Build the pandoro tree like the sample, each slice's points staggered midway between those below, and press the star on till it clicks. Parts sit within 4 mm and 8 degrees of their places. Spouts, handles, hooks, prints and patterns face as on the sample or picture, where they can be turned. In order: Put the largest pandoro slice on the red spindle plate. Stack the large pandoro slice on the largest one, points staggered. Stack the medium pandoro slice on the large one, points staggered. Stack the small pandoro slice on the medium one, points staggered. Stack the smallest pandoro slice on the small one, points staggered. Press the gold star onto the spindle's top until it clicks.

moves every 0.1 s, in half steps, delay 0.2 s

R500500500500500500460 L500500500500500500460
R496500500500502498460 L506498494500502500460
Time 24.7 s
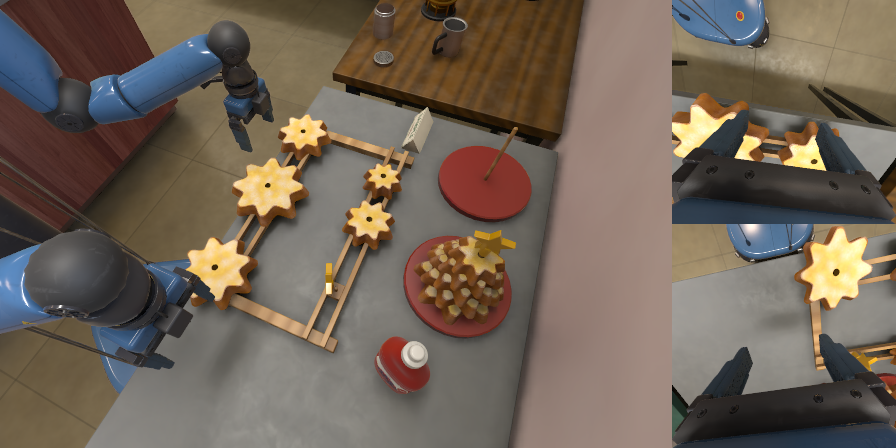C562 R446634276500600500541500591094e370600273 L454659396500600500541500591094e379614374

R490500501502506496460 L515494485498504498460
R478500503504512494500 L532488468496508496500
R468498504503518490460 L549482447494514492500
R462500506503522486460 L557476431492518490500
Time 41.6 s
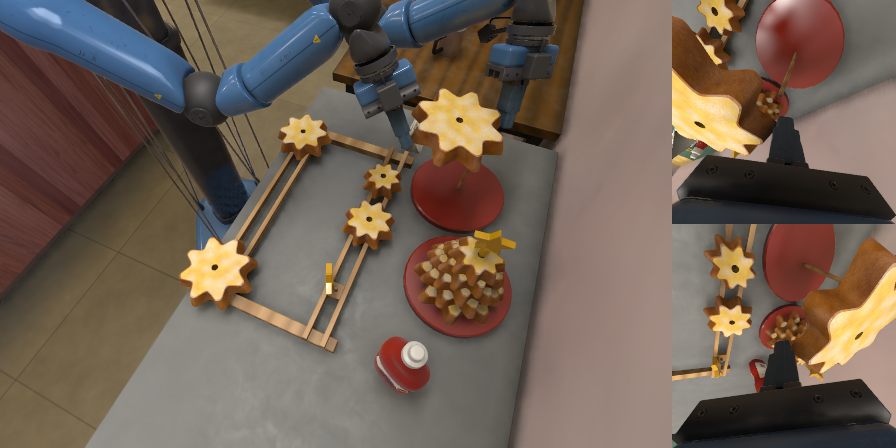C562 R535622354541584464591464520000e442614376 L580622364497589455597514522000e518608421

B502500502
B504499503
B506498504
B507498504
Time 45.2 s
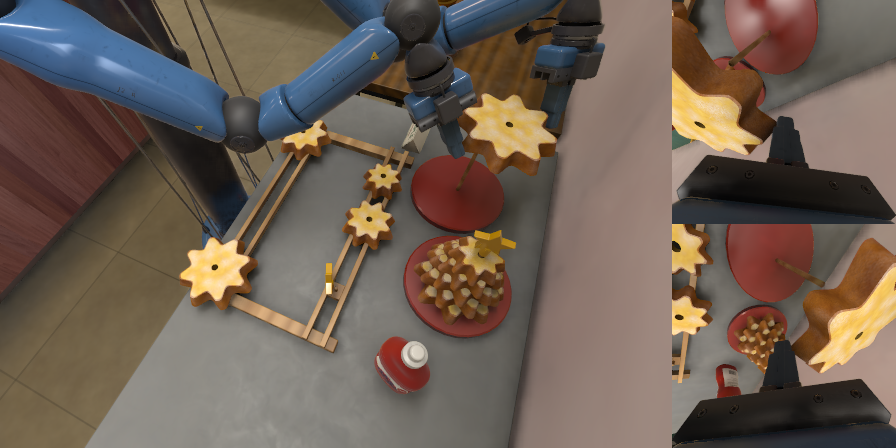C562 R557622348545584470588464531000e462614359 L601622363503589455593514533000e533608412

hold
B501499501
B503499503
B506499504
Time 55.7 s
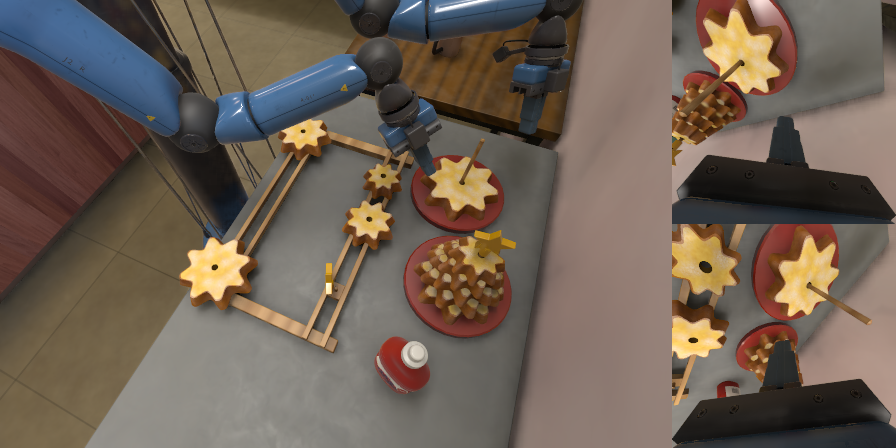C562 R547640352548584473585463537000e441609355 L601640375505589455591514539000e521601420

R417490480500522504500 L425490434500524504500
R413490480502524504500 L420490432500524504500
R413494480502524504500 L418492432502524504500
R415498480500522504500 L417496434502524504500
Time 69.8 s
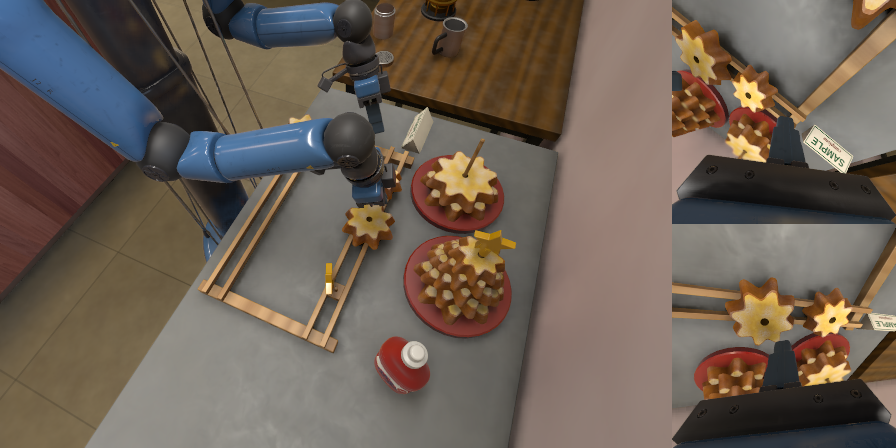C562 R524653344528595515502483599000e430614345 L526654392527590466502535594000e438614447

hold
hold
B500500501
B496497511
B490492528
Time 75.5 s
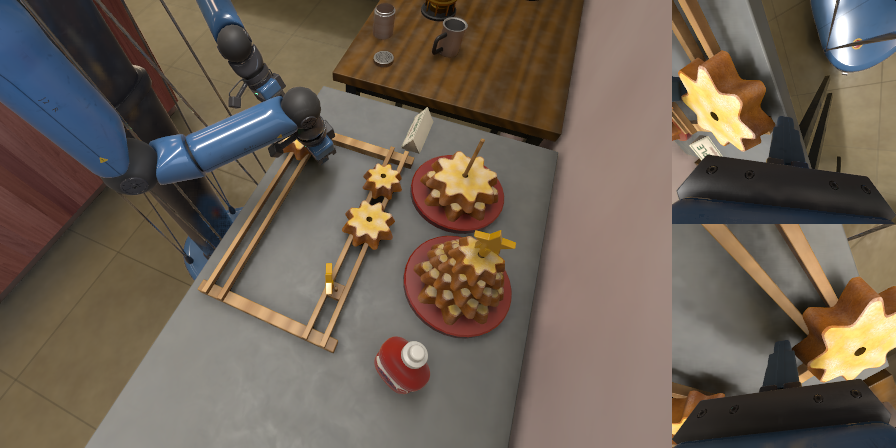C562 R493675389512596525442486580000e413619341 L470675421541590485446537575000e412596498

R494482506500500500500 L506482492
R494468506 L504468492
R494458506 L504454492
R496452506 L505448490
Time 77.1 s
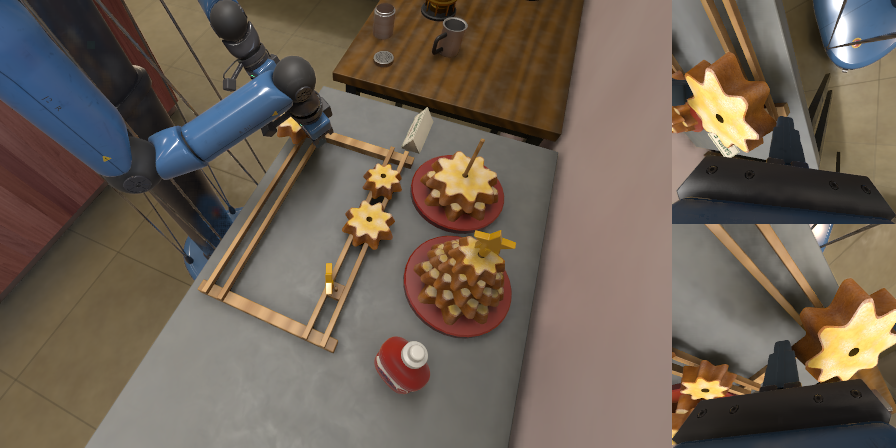C562 R493660390512596525442487581000e415619342 L471661420540590485446537576000e407595496

R535474476500514500500 L555472479498514498500
R545470472502516500500 L567468475498516498500
R553468469502518502500 L579468472498520498500
R556468467500520502500 L585468472498522498500
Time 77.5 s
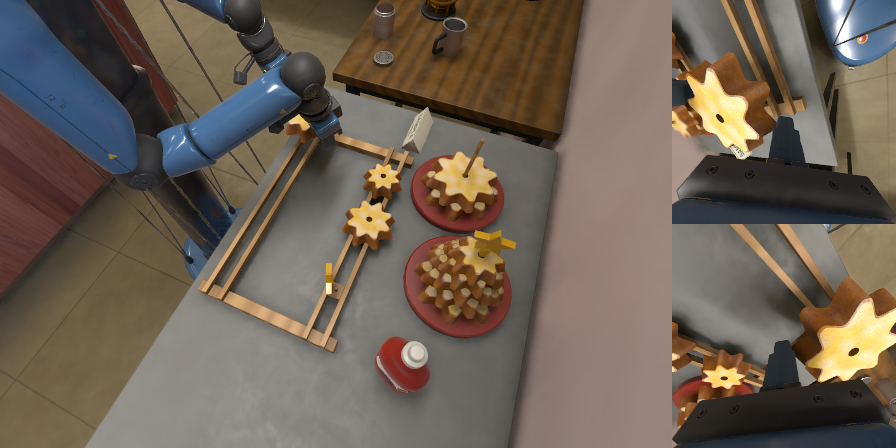C562 R500655385515596523451487586000e420619344 L482655416539590481453537580000e396601476

R558470467500520500500 L587468474500522500500
R557472469500520500500 L587470472500522500500
R557474469500522502500 L587472470498522498500
R555474469502522502500 L585472470498522498500
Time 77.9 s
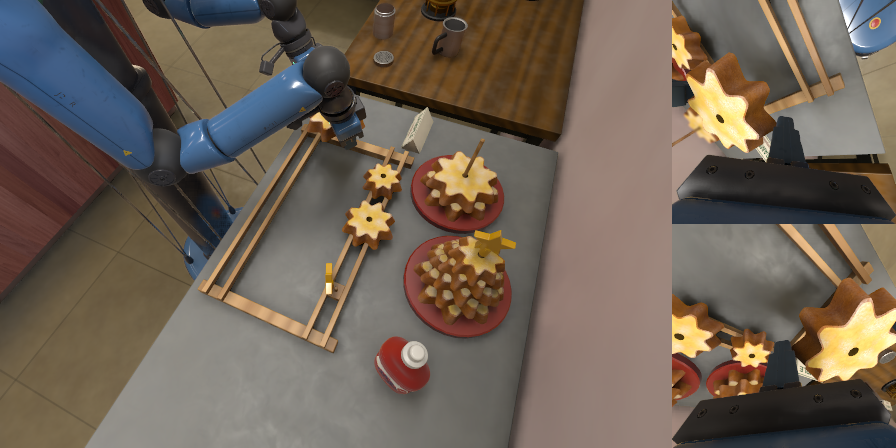C562 R513648377518596520465487593000e429617345 L500649411535591475467536587000e408613456

R555476469502520500500 L583474470498520498500
R555476469500520500500 L584476468498520498500
R557476469500520500500 L584476468498522500500
R557476471502520500500 L584474468498522500500
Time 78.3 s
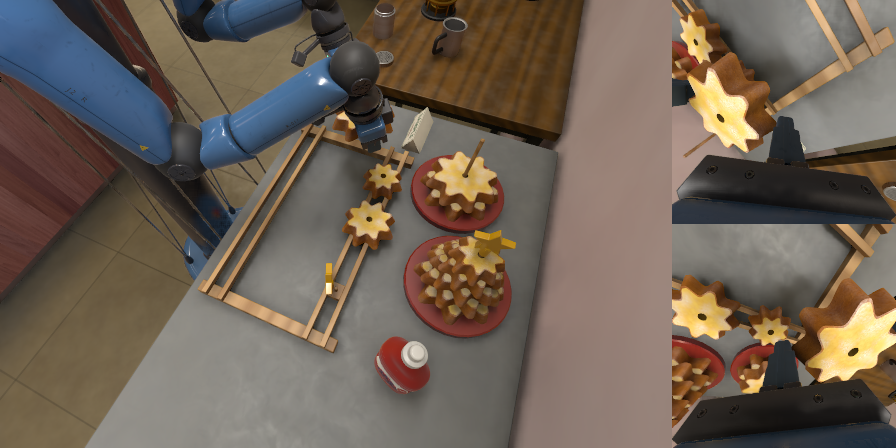C562 R526643370521596517480487597000e439614345 L518644405531590470481537591000e429619446

R557476473502520500500 L582476468500522498500
R555476473502520500500 L582476466500522498500
R555476473500520500500 L580476466498520498500
R555478473500520500500 L580476466498520498500
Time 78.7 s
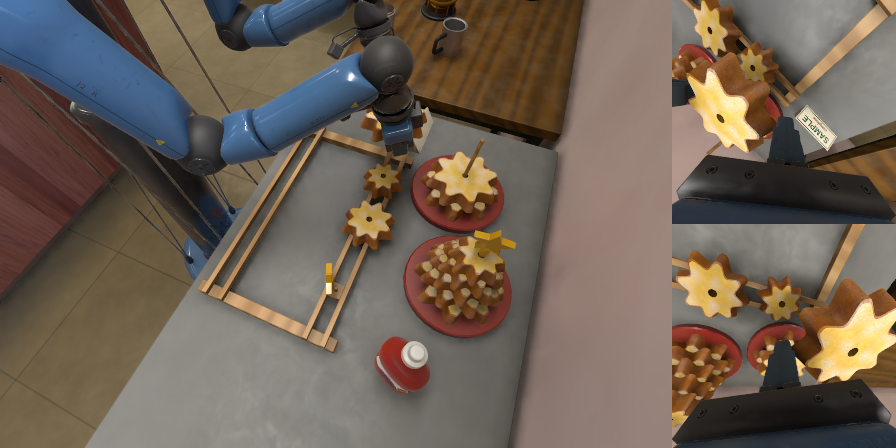C562 R538638363524596514496487599000e450609345 L537639399525590465496537593000e452618439

R555478473502522500500 L580478464498522500500
R557480475502522500500 L580480464498522500500
R557482475500520500500 L580482464498522498500
R557482475500520500500 L582482464500522498500
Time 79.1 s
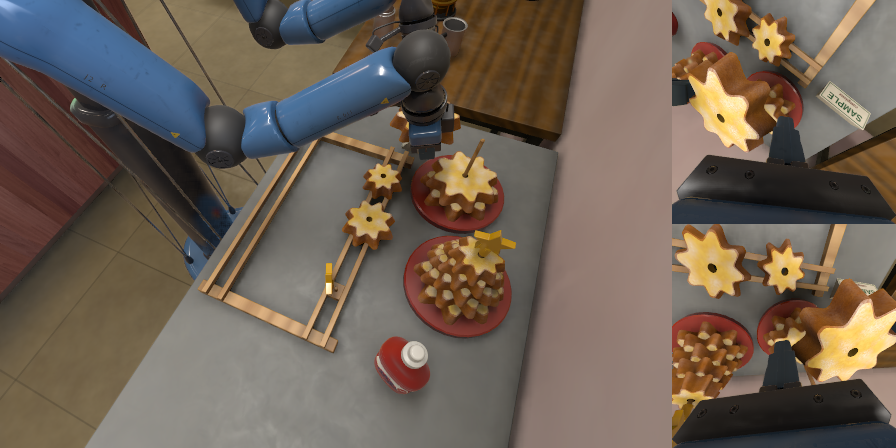C562 R552634356525596509514487598000e460603344 L557634391518590461512537592000e472613434

R557484475502520498500 L580484464500520500500
R553488477502520498500 L576488464498520500500
R549490480500518500500 L568492467498518498500
R539492486500514500500 L553492473498514498500
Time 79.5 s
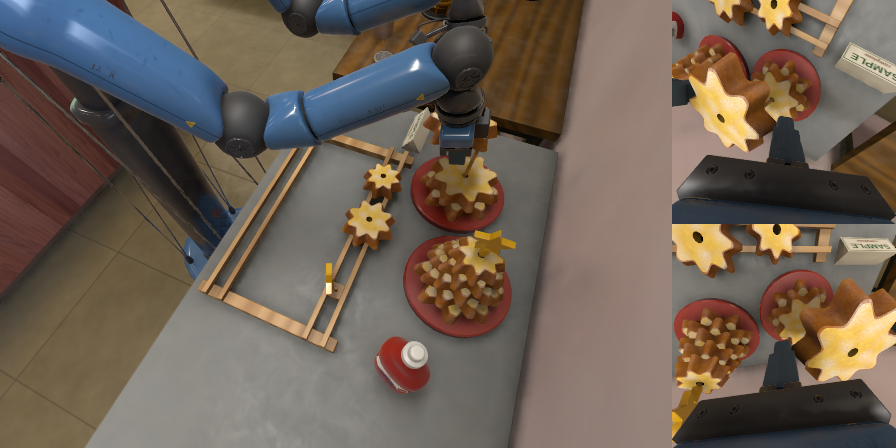C562 R563632350527596506527487595000e470596343 L572632385513590459525537589000e491602429

R526496493500508498500 L533496480498510498500
R512496497502504498500 L515498487500506500500
R506496502 L506498492
R502496502
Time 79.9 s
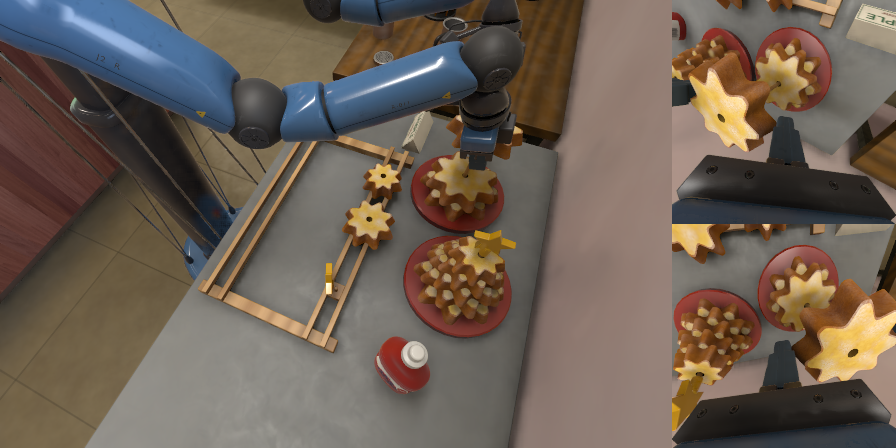C562 R569631348527596504534487593000e475591342 L582631382509590458532537587000e500594427

R500498502500500500500
hold
hold
R502508504 L500510496
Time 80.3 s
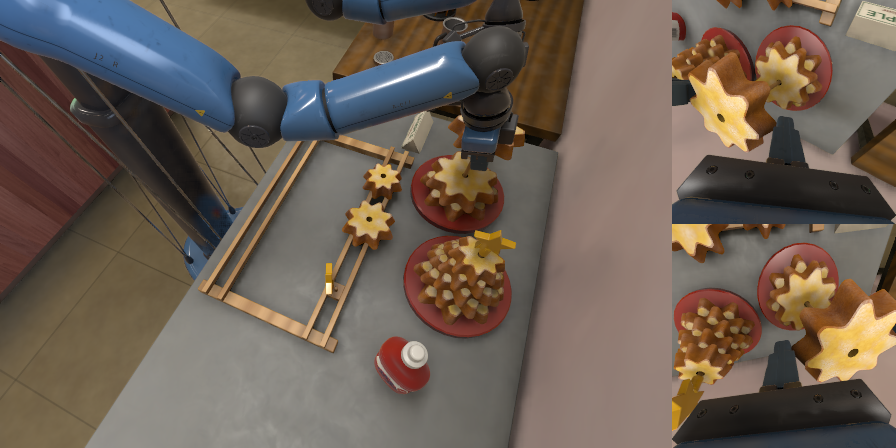C562 R569631347527596503534487593000e475591342 L582631381510590458532537587000e500594427

R500518504 L500520496498502500500
R500524504502502500500 L498524496
R500526504 L498528496
R500534504 L496538496
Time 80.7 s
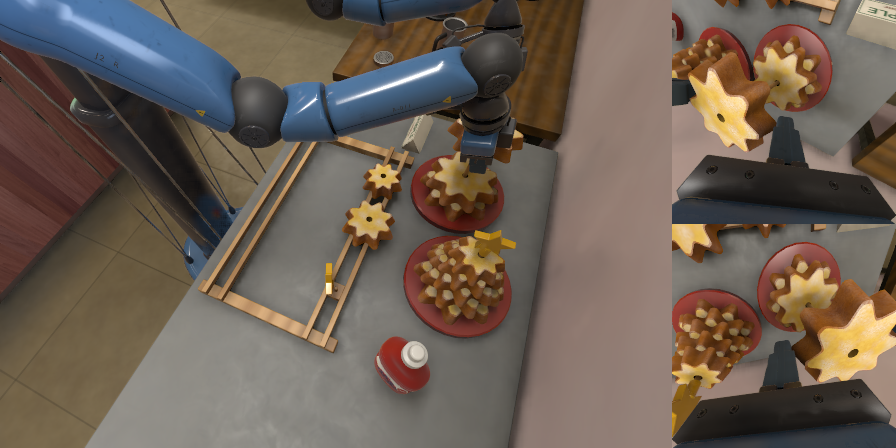C562 R569635348527596503535487593000e475591342 L582634382509590458532537587000e500594427

R500546504 L496550496
R500568504 L498570496
R502584504 L498584496
R500578504 L498578496
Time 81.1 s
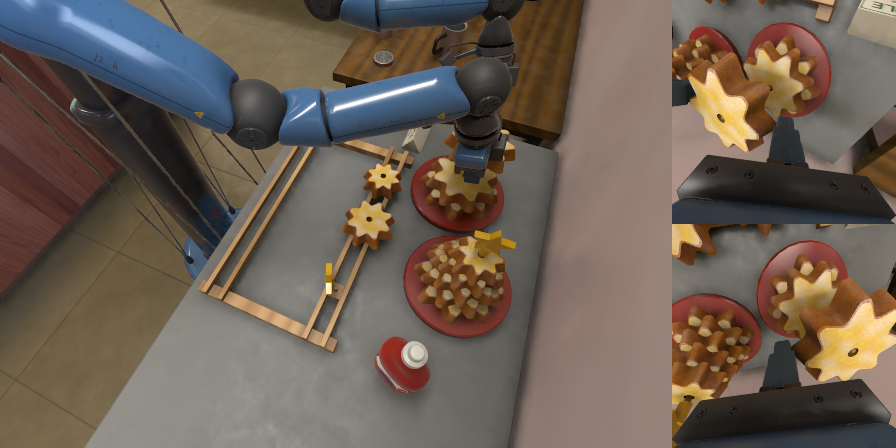C562 R569646348526596503535487593000e474592342 L582646382509590458532538587000e499595427

R500560504 L498562496
R500538504 L496540496
R500520502 L496522496
R498508498 L498512500
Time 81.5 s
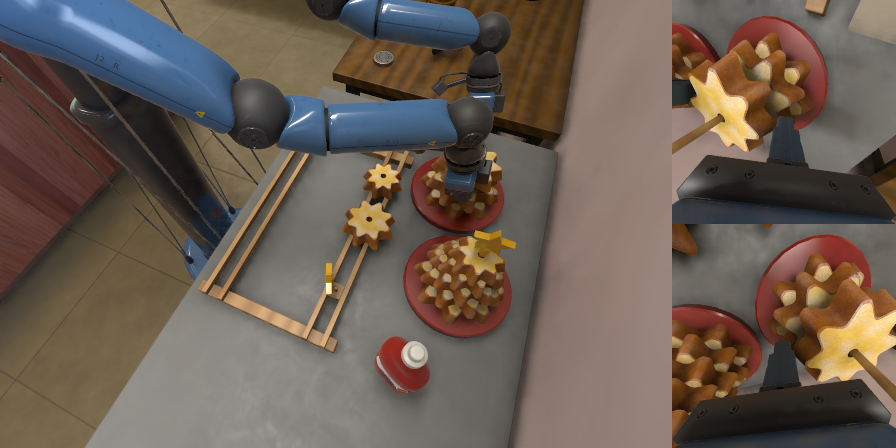C562 R569660348526596504535487593000e474591342 L582660382509590458532538587000e500594427

R498504494 L500506506
R497504490 L503504510
R496504490 L503504510
R496508490 L502508508
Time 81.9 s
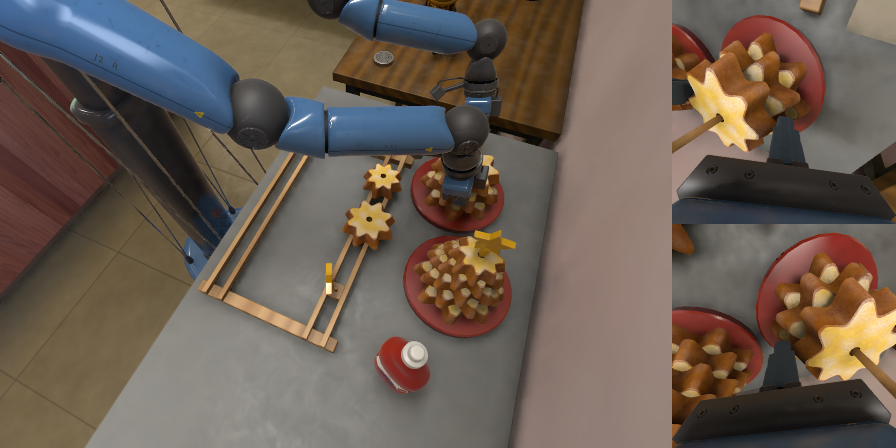C562 R569661347527596504535486593000e474592342 L582662383509590457532538587000e501593427

R496514492 L502514508
R496510490 L504508510
R495498488 L505496512
R493482488 L503482510
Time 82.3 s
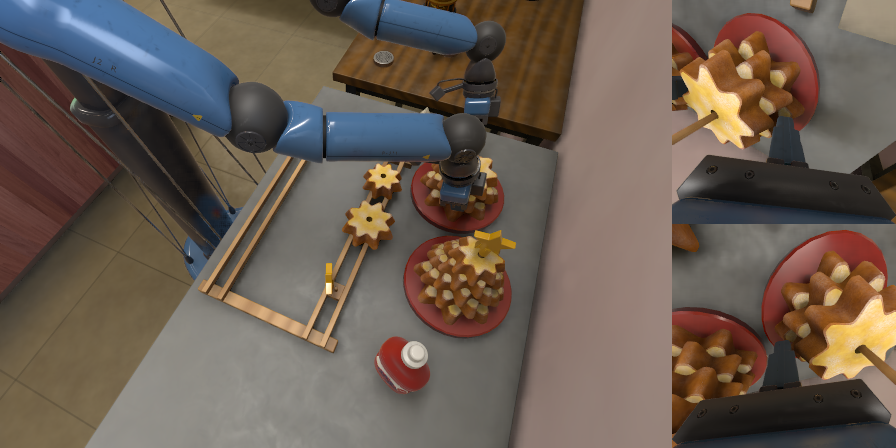C562 R568664344527596504535486593000e474592341 L583664385509590457532538587000e502592428

R490468491 L496470504
R471452485500504498500 L482454493500504498500
R445446475500510496500 L461444482500508498500
R418458470500514496500 L440456467500512498500
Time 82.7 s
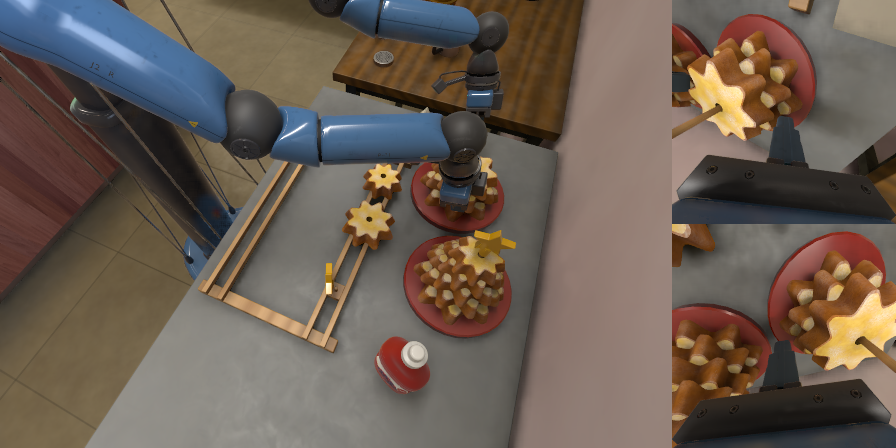C562 R565657342527596504536486592000e469597340 L582657385509590457534538586000e499595429

R402474469502518496500 L428472454500516496500
R396488469502522496500 L425486448500522494500
R397496473500528496500 L429496445500526494500
R399504479500532494500 L435504445500528494500
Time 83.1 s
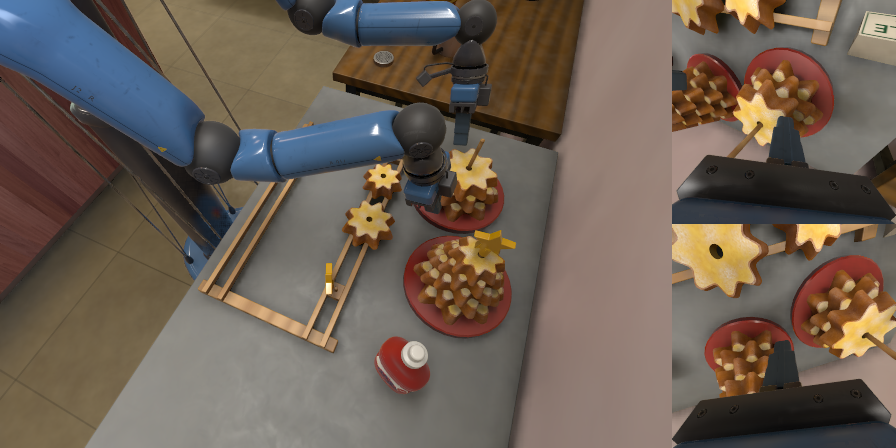C562 R545650335531595501548484586000e448610338 L568650376507590456545536582000e488604427

R403510483500536492500 L441508445498532494500
R409512489500536492500 L447510447498532494500
R416514492500536492500 L451512448498532494500
R426514496498536492500 L456512452498532494500
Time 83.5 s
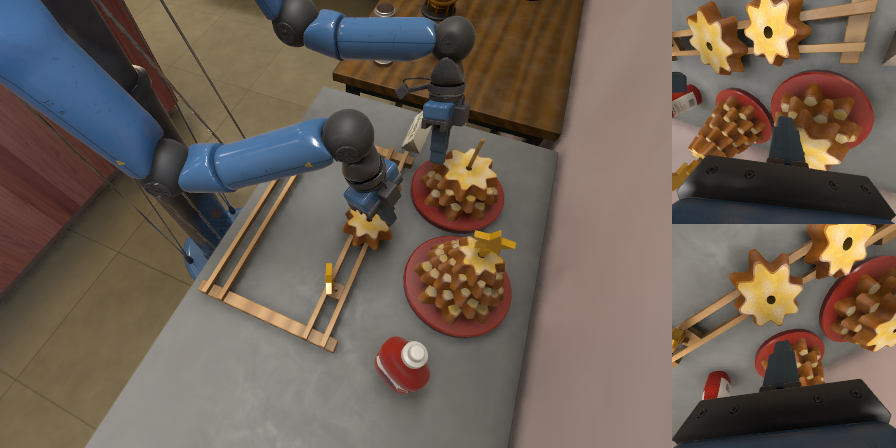C562 R524652331536593492567480571000e425618339 L554652364501589455564534569000e481607424

R436514499498536492500 L462512454496532494500
R444512505498536492500 L468510456496532494500
R452512508496536494500 L474510459496532492500
R460512510496536494500 L476510461496532492500
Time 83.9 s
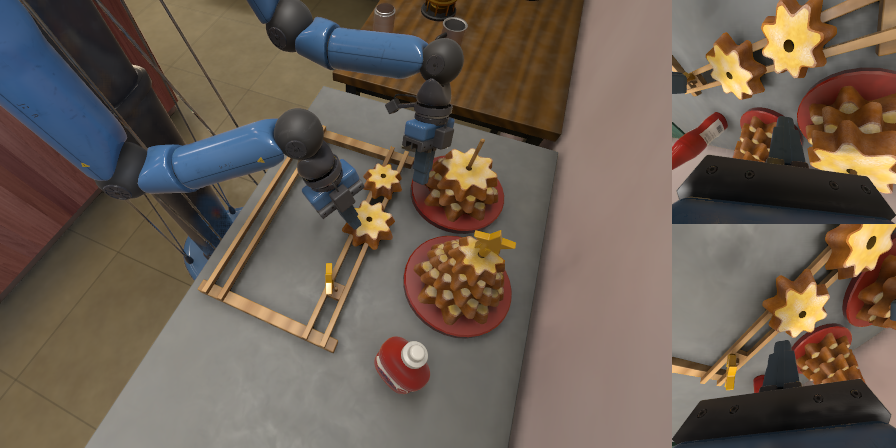C562 R509654331538590480583476550000e408619339 L546655353494588453581532549000e480607420

R467512512496536494500 L478510463494532494500
R475508513496532494500 L484508469494528496500
R483508513496526496500 L489504475496524496500
R490504508498518496500 L493502484498516498500
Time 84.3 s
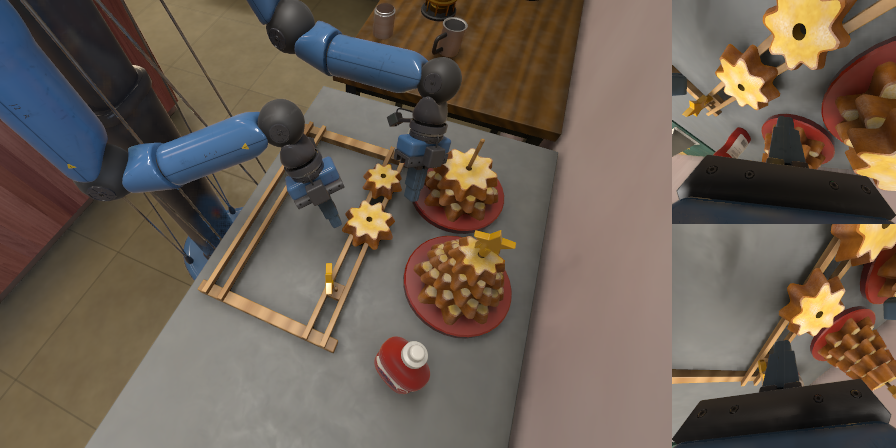C562 R501657333535588467592473528000e403619338 L541657345487587452592529527000e481605416

R494502506498510498500 L496502492498508500500
R498500504498506500500 L498500496500504500500
R500500502500502500500 L498500498500502498500
L500500500
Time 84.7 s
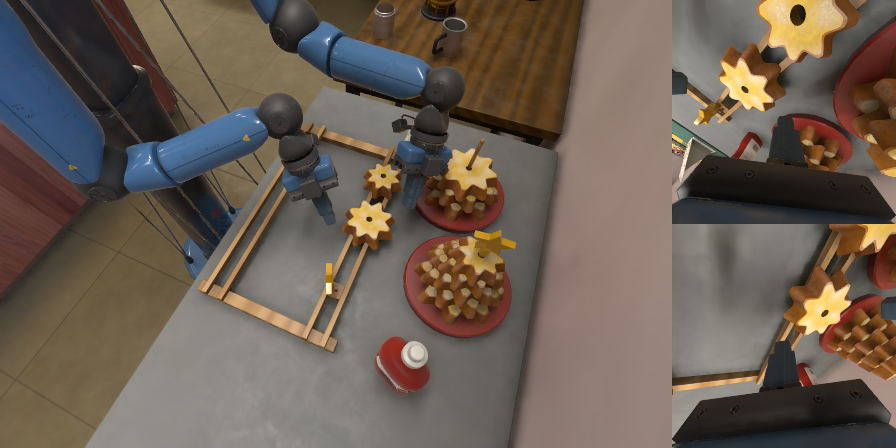C562 R500657335533586462594472519000e404619338 L540657343483586452594529519000e483603414

hold
hold
hold
R500510500 L500510500
R502524500 L500524500
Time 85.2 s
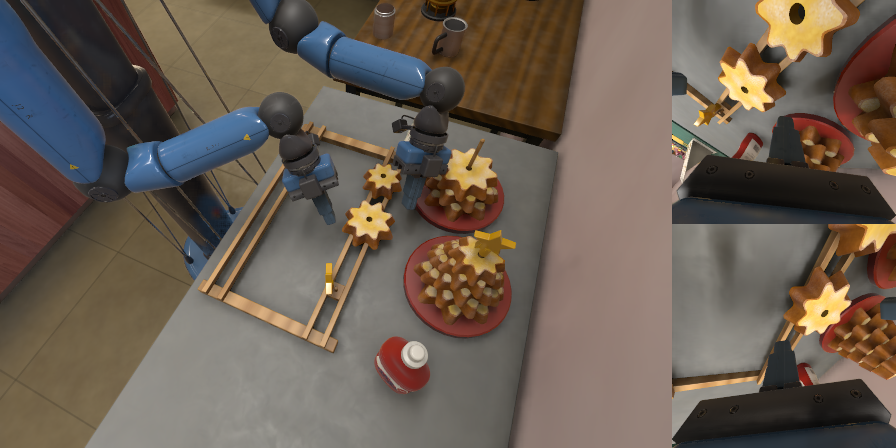C562 R500658335533586462594472519000e403619338 L540658343484586452594528519000e482603415

R504544500 L498544500
R506558500 L500558500
R504556500 L498556500
R504546500 L496546498
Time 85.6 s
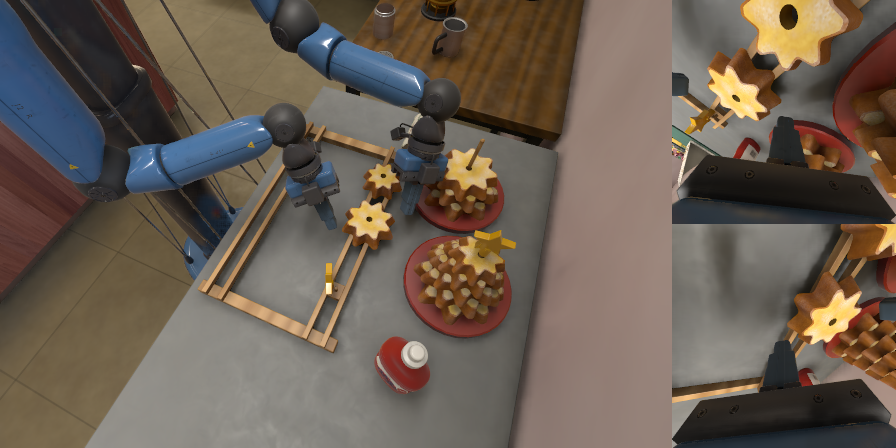C562 R500667335533586462594473519000e403619338 L540667343484586452594528519000e483602414

R508532502 L492532498
R510520503 L490518499
R510508503 L488510499
R510502501 L490502499
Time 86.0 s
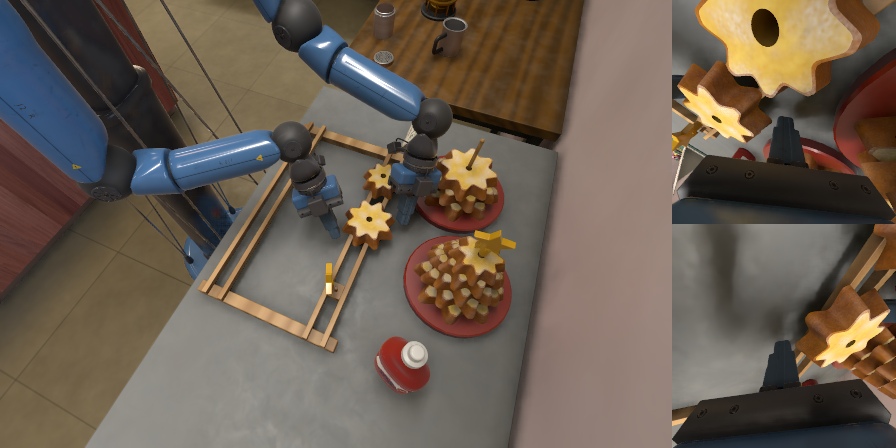C562 R502675335533586462594472519000e405619338 L538675342484586452594528519000e484602413

R510498501 L490498499
R508496502 L490496499
R506490502 L492492498
R506482502 L492486498500500502500
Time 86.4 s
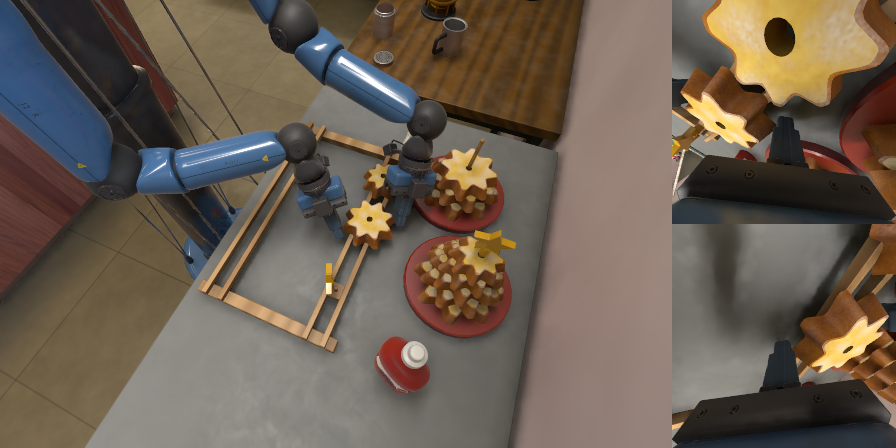C562 R504675335533587462594473519000e407619339 L537674342485586452594527519000e482603414

R506468504 L492472498
R506454504 L492458500
R508448502 L490452501
R508450502 L490456499
